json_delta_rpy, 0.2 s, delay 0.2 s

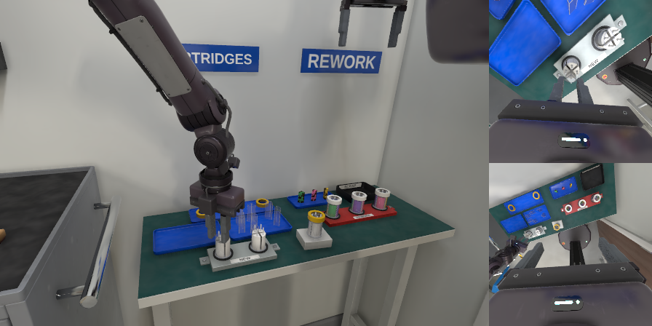R 443 30 496, 0 0 -100, 0 -100 0, 110. L 301 381 78, 3 -2 -100, -53 -85 0, 25. Base. Camera -216 367 439, 94 -8 -34, -8 -100 2

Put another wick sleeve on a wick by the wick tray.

{"left": {"position": {"x": -0.5, "y": -0.6, "z": 0.1}, "rotation": {"roll": -0.1, "pitch": 0.1, "yaw": 0.0}, "grip": 0.29}}
